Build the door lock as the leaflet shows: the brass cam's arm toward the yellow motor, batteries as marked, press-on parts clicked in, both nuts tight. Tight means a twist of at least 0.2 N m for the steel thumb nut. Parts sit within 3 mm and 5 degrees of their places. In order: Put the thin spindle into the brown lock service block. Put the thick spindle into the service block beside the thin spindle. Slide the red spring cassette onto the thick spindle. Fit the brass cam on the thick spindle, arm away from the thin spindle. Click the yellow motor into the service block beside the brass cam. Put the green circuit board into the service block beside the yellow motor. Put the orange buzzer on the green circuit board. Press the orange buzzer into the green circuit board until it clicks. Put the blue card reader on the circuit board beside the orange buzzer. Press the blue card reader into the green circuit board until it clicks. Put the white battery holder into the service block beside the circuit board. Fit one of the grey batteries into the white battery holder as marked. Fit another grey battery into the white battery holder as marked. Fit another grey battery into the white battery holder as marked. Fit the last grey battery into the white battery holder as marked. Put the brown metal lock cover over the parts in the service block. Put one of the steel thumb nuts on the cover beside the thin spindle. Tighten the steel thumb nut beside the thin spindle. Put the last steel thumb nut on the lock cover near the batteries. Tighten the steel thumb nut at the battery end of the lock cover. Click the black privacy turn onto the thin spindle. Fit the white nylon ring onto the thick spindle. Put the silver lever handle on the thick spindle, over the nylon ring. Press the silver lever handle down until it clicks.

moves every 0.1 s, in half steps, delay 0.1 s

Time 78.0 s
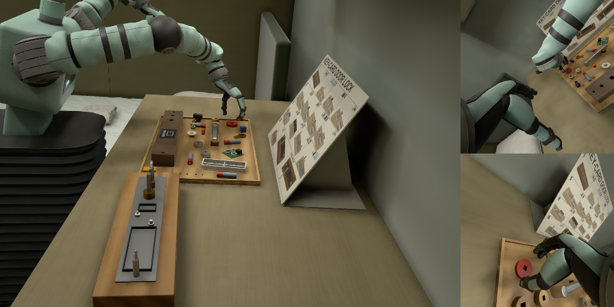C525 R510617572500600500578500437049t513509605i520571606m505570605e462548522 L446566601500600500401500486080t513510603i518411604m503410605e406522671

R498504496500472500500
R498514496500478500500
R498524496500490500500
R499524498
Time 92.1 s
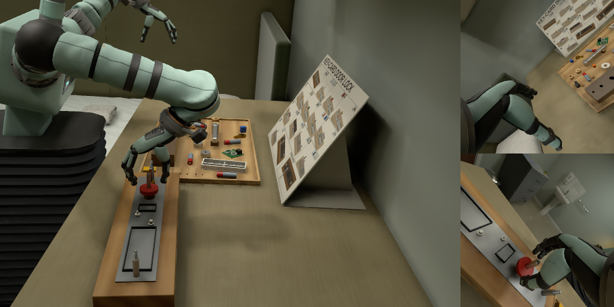C525 R467606436499600503401500487045t513510605i520568605m505568605e421541436 L446566601500600500401500486080t513510603i518411604m503410605e406522671

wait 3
Ri499501500m500499500
Rt499495501i498507501m500491498
Rt500488501i496514501m499478485
Rt500483499i495518499m500473469
Rt500485497i494513497m500479466
Rt500491498i496507498m501490476
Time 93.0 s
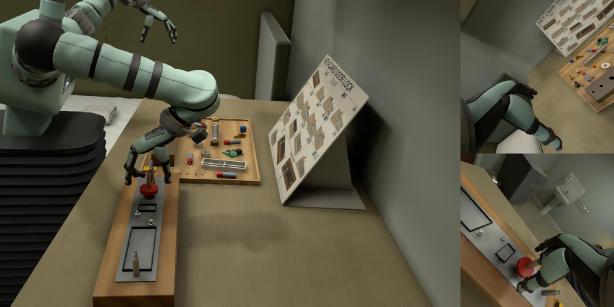C525 R467606436499600503401500487055t513496605i516585605m504542582e421541436 L446566601500600500401500486080t513510603i518411604m503410605e406522671

hold
Rm500499495
Rm500500496
hold
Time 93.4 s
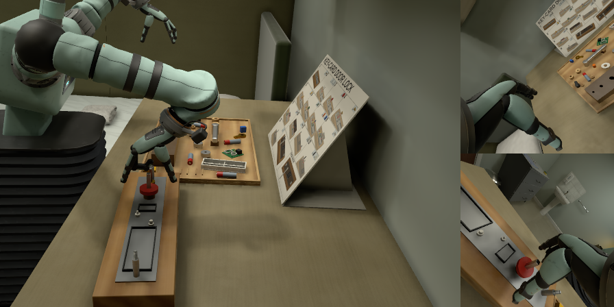C525 R467606436499600503401500487060t513490603i513589604m505536564e421541436 L446566601500600500401500486080t513510603i518411604m503410605e406522671

R501490511500502500500t500505501i500490499
R509480527500504500500t500509500i500484492
R520468553500508500500t500511495i500485488
R530460577500514500500t500513489i501489489
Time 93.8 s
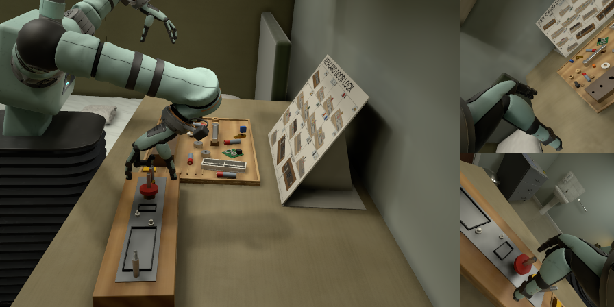C525 R469603440499600503401500489046t513497604i513574600m505536562e424540438 L446566601500600500401500486080t513510603i518411604m503410605e406522671

R537466595500522500500t500511487i501490494
R541486607498528501500t500511491i501490498
R543506611498532501500t501510496i501490500
R543516611500536500500t501510498i500495500
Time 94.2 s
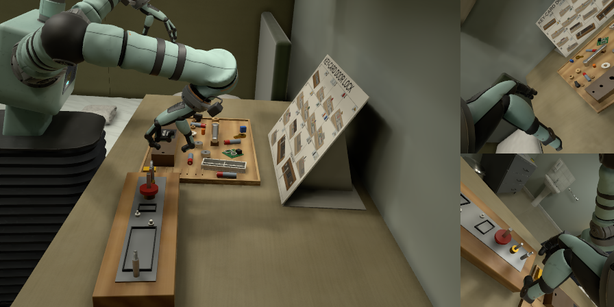C525 R478599462499600502400499507025t513512591i514562592m505536562e436540445 L446566601500600500401500486080t513510603i518411604m503410605e406522671

R543520611502536499500t501506500i500499500e558520544
R545522610502536499500t499501499i500498499e558522549
R543522611500536500500t499497500i500498500e555532551
R543522611499538498500t500502500
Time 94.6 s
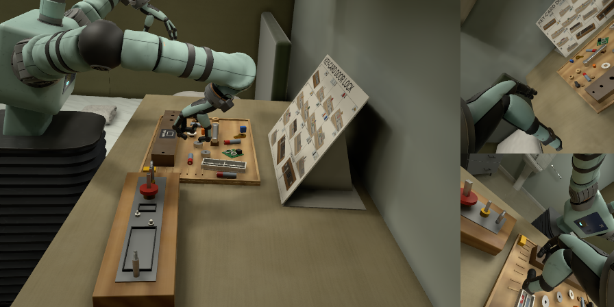C525 R488604486499600501406499533016t514518591i514558591m505536562e448545455 L446566601500600500401500486080t513510603i518411604m503410605e406522671

R545522612499538498500
R545522610502536499500t501504500
R543522611501536497500t500501499i500497499
R543522611499536498500t500505498i501494497m500500498
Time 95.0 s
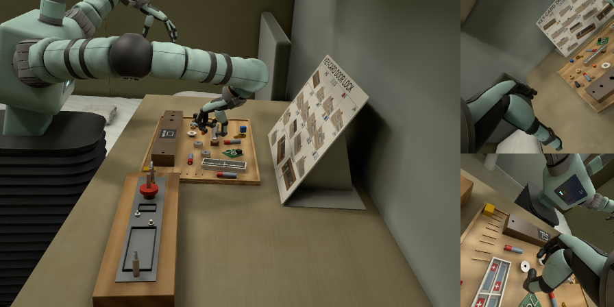C525 R498609510499600500418499557013t514520591i514557592m505536562e458553468 L446566601500600500401500486080t513510603i518411604m503410605e406522671

R544522608499534498500t500501500i500499500m500500501
R543526606501532497500t500504499i500498499m501500500
R539526595501526497500t500500501i499503502m500500501
R532524580501518497500
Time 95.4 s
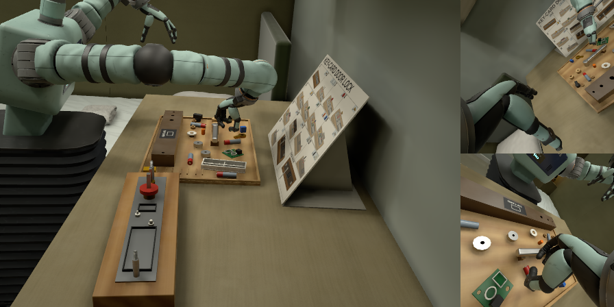C525 R508615534499600499434500575009t514524590i515554591m505536562e465560485 L446566601500600500401500486080t513510603i518411604m503410605e406522671

R524520560501512497500
R515512537501508497500i500501500
R505506520
hold
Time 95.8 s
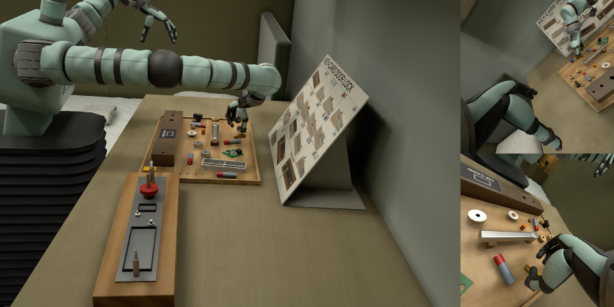C525 R513619545499600500440500580010t514523591i514556592m505536562e466564495 L446566601500600500401500486080t513510603i518411604m503410605e406522671

hold
hold
R497496499
hold
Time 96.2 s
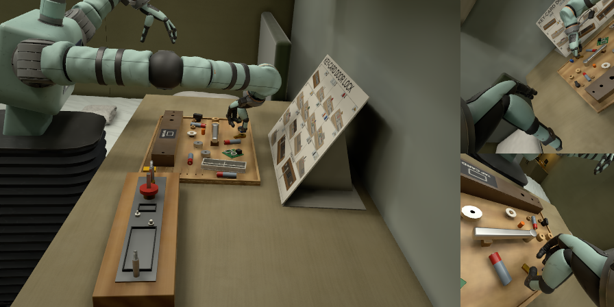C525 R513619546499600500440500580011t514523591i514556592m505536562e466564495 L446566601500600500401500486080t513510603i518411604m503410605e406522671

hold
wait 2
R496498497
R496498496
hold
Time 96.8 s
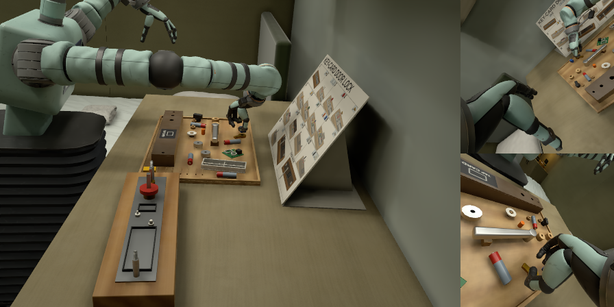C525 R513619545500600500440500580011t514523591i514556592m505536562e466564495 L446566601500600500401500486080t513510603i518411604m503410605e406522671

hold
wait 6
R498508501
R498518501500502500500
R497524499
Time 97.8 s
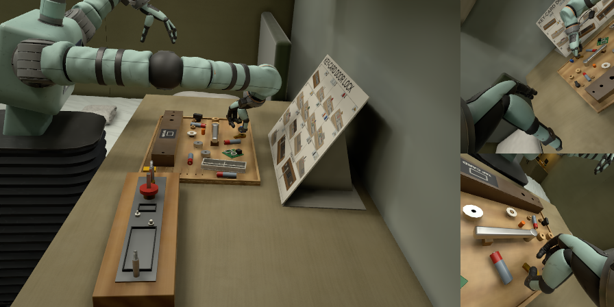C525 R514621546499600500441500580011t514523591i514556592m505536562e466565496 L446566601500600500401500486080t513510603i518411604m503410605e406522671

R496524500
R496518500
R496508500
R495502498
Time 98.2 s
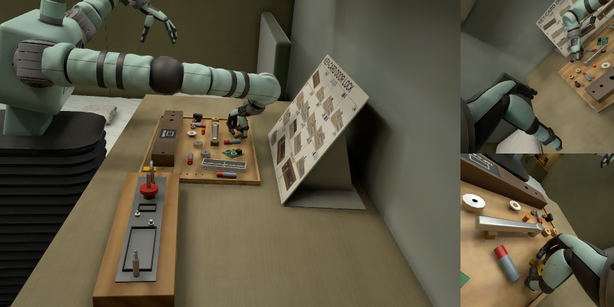C525 R514626546499600500441500581011t514523591i514556592m505536562e466568497 L446566601500600500401500486080t513510603i518411604m503410605e406522671

hold
hold
R497498499
hold
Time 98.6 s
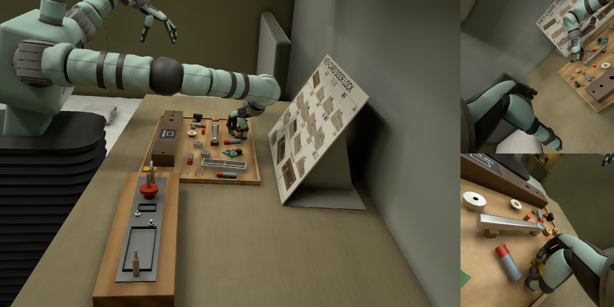C525 R514627546500600500441500581011t514523591i514556592m505536562e466568497 L446566601500600500401500486080t513510603i518411604m503410605e406522671

hold
hold
Rt501505500i501495500
hold
Ri500495500
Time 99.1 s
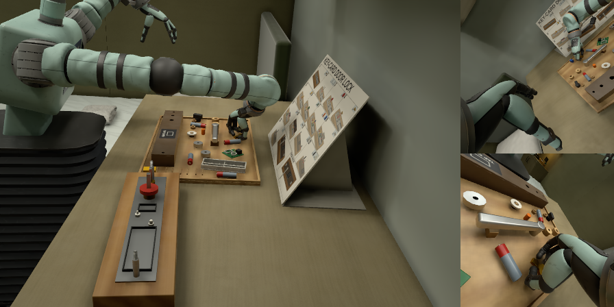C525 R514627546499600500441500581006t515526591i515553592m505536562e466568497 L446566601500600500401500486080t513510603i518411604m503410605e406522671

Ri500495500
Ri500495500
Rt500501500i501495500
Rt500498500i500499500
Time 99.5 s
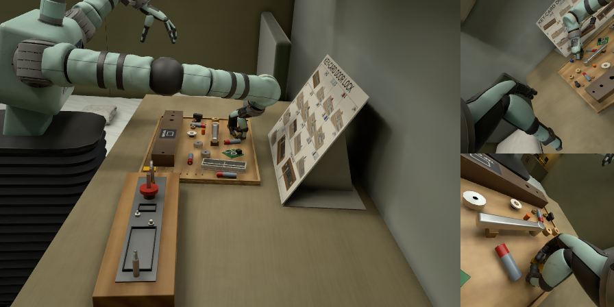C525 R514627546499600500441500581002t515528591i515548592m505536562e466568497 L446566601500600500401500486080t513510603i518411604m503410605e406522671

Rt500501499i500498499
Rt501504497i501496497m500500498
Rm500500497
Rt501506498i501495498
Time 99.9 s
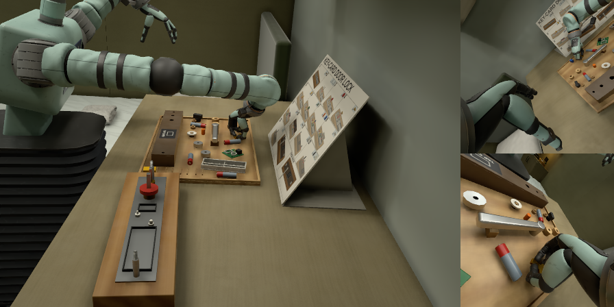C525 R514627546499600500441500581001t515528590i516547591m505536560e466568497 L446566601500600500401500486080t513510603i518411604m503410605e406522671

Rm500500497
hold
Rt500505498m500500497
hold
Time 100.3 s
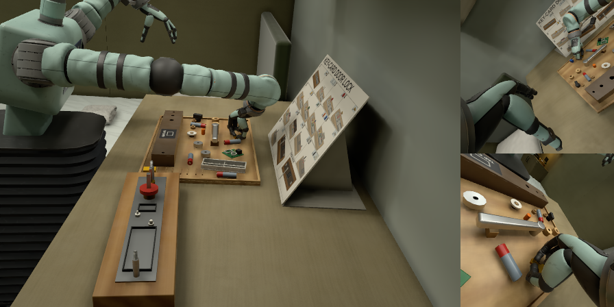C525 R514627546500600500441500581001t515528590i516547592m505536556e466568497 L446566601500600500401500486080t513510603i518411604m503410605e406522671

hold
Rt504504498m500500498
hold
hold
Rt503504498
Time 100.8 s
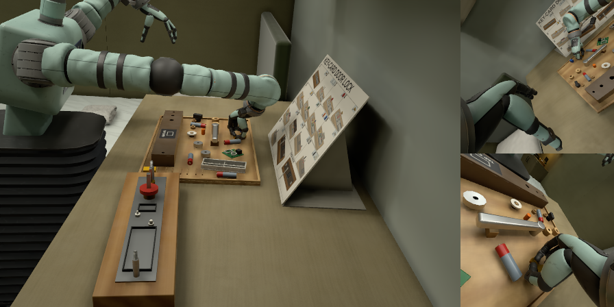C525 R514627546500600500441500581001t518528590i516547591m505536554e466568497 L446566601500600500401500486080t513510603i518411604m503410605e406522671

hold
hold
hold
hold
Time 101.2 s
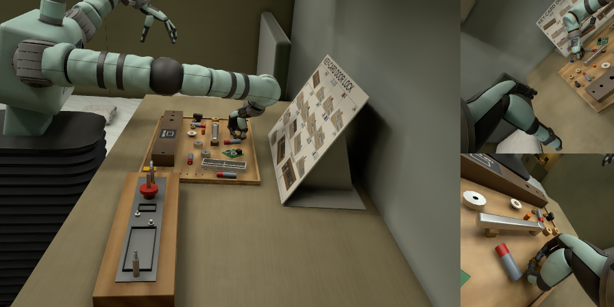C525 R514627546500600500441500581001t520528590i516547591m505536554e466568497 L446566601500600500401500486080t513510603i518411604m503410605e406522671

hold
R495484498
R495472498
R496466500
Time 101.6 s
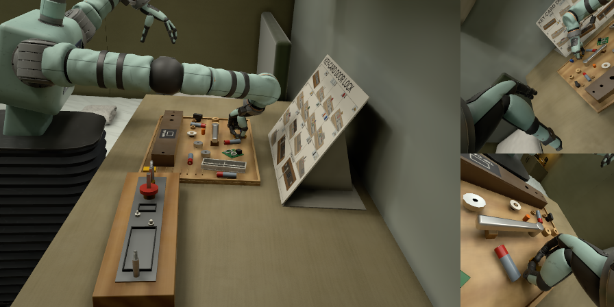C525 R514624546500600500441500581001t520528590i516546591m505536554e466567496 L446566601500600500401500486080t513510603i518411604m503410605e406522671

R496466500
R495476498
hold
hold
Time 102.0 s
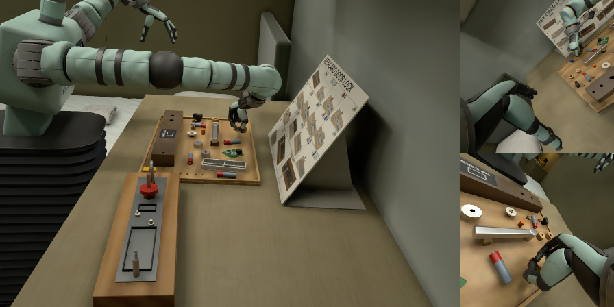C525 R514620546500600500441500581001t521528590i516546591m505536554e466564495 L446566601500600500401500486080t513510603i518411604m503410605e406522671

hold
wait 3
R495476496
R492460488500498500500
R482464464500490500500
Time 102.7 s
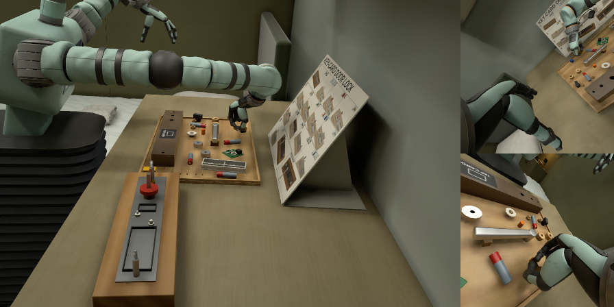C525 R514617545500600500441500581001t521528590i516546591m505536554e466562494 L446566601500600500401500486080t513510603i518411604m503410605e406522671

R470474437500482500500
R460478408500476500500
R450478389500472500500
R448478380500470500500
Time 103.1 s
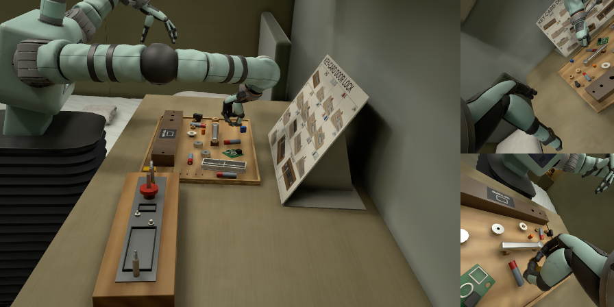C525 R507611529500600500430500571001t521528590i516546591m505536554e462556476 L446566601500600500401500486080t513510603i518411604m503410605e406522671

R449478382499470503500
R447478383499468503500
R449478382499468503500
R449478382499470503500e455466447
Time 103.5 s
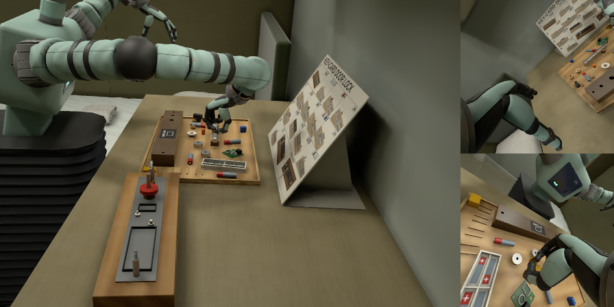C525 R496607503501600500415500553001t521528590i516546591m505536554e452549460 L446566601500600500401500486080t513510603i518411604m503410605e406522671

R449480382498470501500
R449478382498468501500
R449478382498468501500
R449478382498468501500
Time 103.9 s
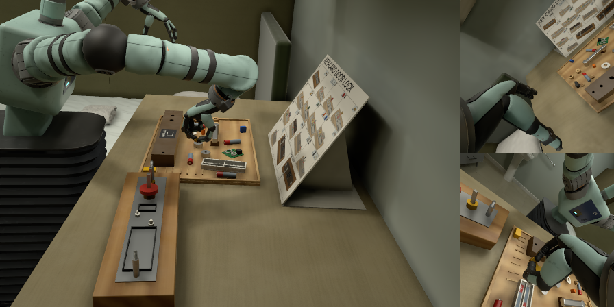C525 R486603477501600501405501532001t521528590i516546591m505536554e440543448 L446566601500600500401500486080t513510603i518411604m503410605e406522671

R449478382499468503500
R449478382497470504500
R450478384496470502500
R454478396498470501500
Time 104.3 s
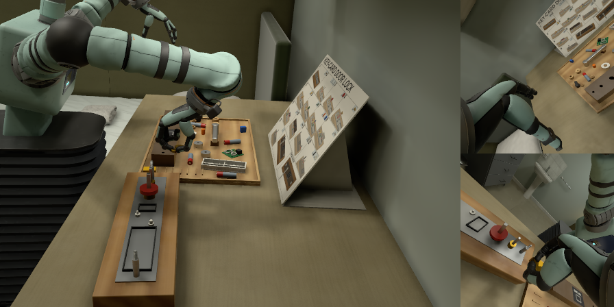C525 R475599451500600501400500510001t521528590i516546591m505536554e427539440 L446566601500600500401500486080t513510603i518411604m503410605e406522671

R460482408498474501500
R469492430498482501500
R478504453498488501500
R487516475496492500500
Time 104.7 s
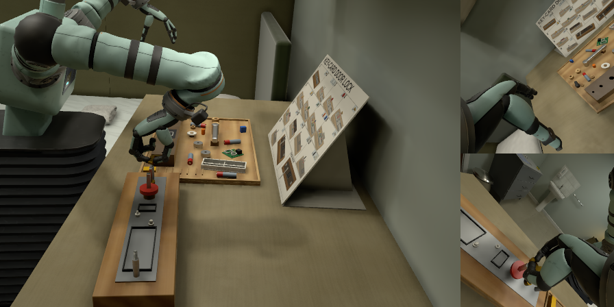C525 R468597433500600501400500493001t521528590i516546591m505536554e420539436 L446566601500600500401500486080t513510603i518411604m503410605e406522671

R494520492
R497512499
hold
R496496502
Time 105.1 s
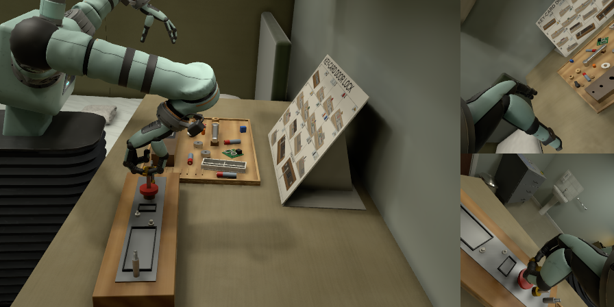C525 R467601431500600500400500491001t521528590i516546591m505536554e420540435 L446566601500600500401500486080t513510603i518411604m503410605e406522671

hold
hold
hold
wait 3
R499500503496492497500
